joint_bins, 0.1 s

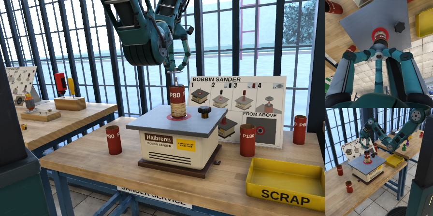R joints -23 27 105 21 -97 155, 488 218 1074, 0 0 -100, -54 -84 0, 21, tips 0 -19 151, 16 9 152, -15 9 151. Torso joints 812. Base. Camera -119 -387 1168, 64 72 -27, 73 -68 -8

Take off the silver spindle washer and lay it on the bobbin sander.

123 136 113 126 136 128 10 128 128 128 128 128 128 128 128 128 128 128 128 128
